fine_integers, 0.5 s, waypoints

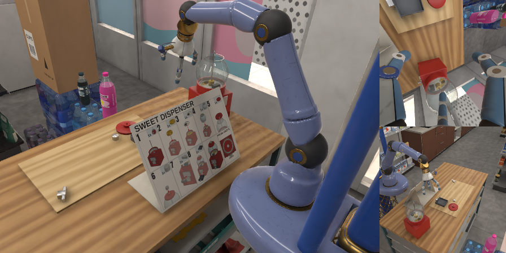R 650 -90 306, 36 -18 -91, 62 -68 38, 130, tips 0 -76 147, 61 36 147, -62 36 147. Base. Camera -115 710 766, 54 -63 -56, -73 -68 5
64986,-8959,30564,25962,10508,3881,12993,0,-7604,14667,6136,3581,14708,-6228,3573,14680,0,0,0

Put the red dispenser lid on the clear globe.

71441,-1332,21264,26426,11898,5690,9414,0,-6026,14692,4429,2568,14703,-4318,2454,14674,4,-10,0
